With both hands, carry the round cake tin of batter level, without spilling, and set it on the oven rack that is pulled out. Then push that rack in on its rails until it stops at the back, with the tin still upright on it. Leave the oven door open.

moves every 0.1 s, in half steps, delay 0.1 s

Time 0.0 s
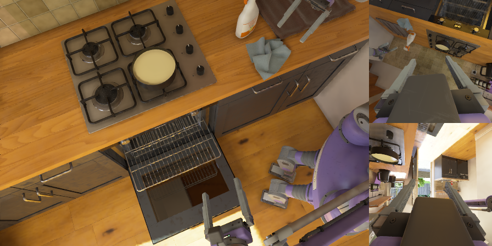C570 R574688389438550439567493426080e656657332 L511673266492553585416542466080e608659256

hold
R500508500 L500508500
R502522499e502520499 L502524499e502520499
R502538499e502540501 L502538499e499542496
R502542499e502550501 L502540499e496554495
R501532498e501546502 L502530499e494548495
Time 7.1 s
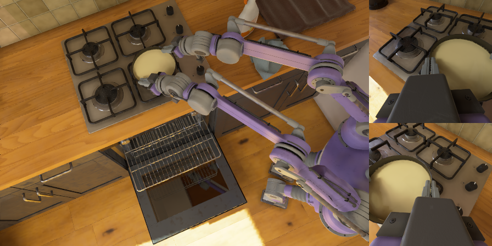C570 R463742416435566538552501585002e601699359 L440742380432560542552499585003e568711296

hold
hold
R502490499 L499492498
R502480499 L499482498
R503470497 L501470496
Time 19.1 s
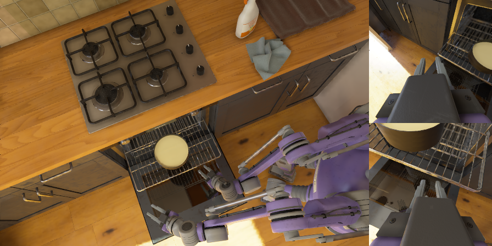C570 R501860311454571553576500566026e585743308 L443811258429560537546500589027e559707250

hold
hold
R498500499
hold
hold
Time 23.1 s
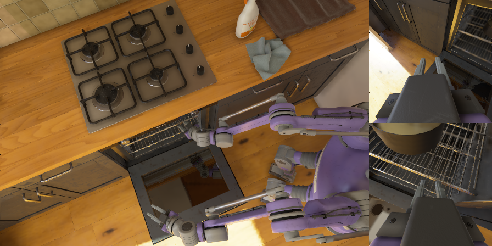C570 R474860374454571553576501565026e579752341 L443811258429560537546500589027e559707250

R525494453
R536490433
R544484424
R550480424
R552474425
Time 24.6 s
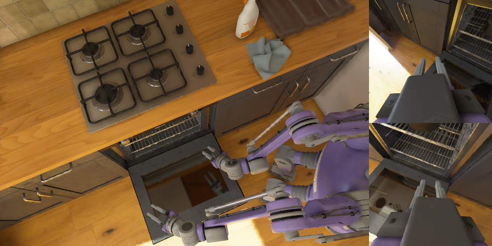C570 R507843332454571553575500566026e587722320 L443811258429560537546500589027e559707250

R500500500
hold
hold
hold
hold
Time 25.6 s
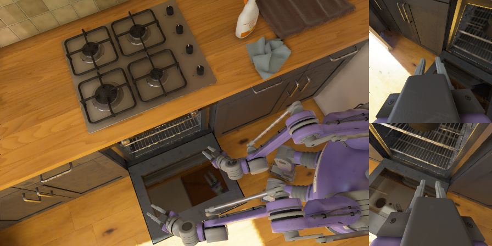C570 R507843332454571553576500566026e587722320 L443811258429560537546500589027e559707250

hold
hold
hold
hold
hold
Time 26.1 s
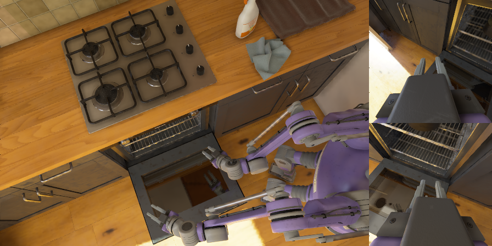C570 R507843332454571553576500566026e587722320 L443811258429560537546500589027e559707250

done
